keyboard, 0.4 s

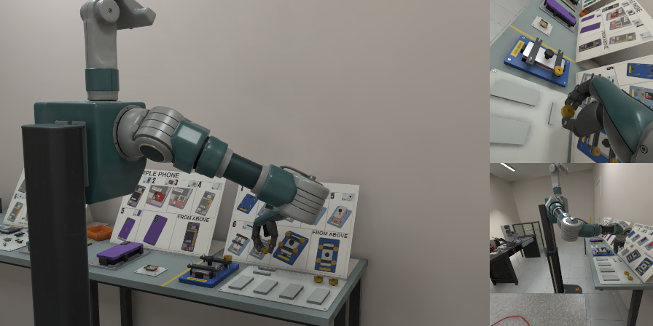R 62 476 1457, 1 100 0, -76 1 65, 19, tips 15 30 124, 23 65 125, 6 63 125, -10 42 57, -22 41 51. Base. Camera 561, 0 14 99, 100 0 0

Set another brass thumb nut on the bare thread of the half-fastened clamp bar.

> a87 w28 q23 x15 thumb 0 1 -1 index 0 -1 0 middle 1 -1 0 ring 1 1 -1
